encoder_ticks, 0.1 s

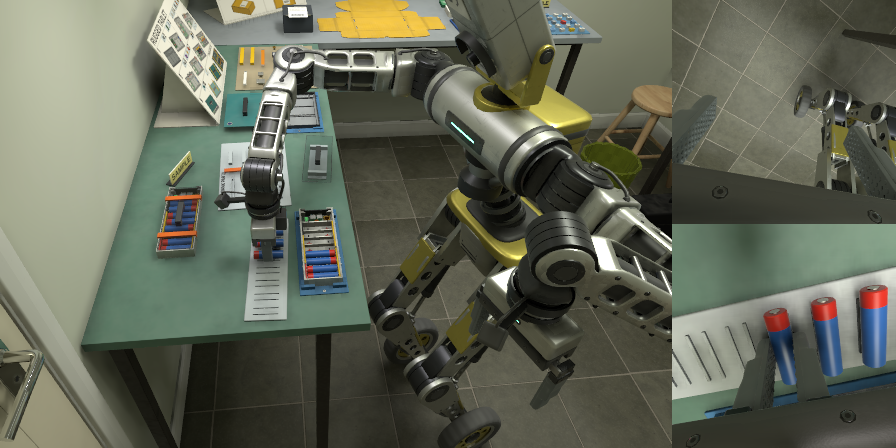R joints 93 26 -108 88 -86 73 -100, 479 -107 845, 0 0 -100, -34 -94 0, 17. L joints 110 89 -80 118 -75 116 -144, 300 400 1059, 0 0 -100, 6 -100 0, 110. Torso joints 373. Base. Camera 658 625 1623, -31 -66 -68, -92 40 2
3105,2348,819,3044,1065,2884,911,17,3299,3060,1132,3385,1193,3366,405,110,373,0,0,2048

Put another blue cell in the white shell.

3124,2356,830,3056,1078,2903,912,0,3299,3060,1132,3386,1193,3366,405,110,374,0,0,2048
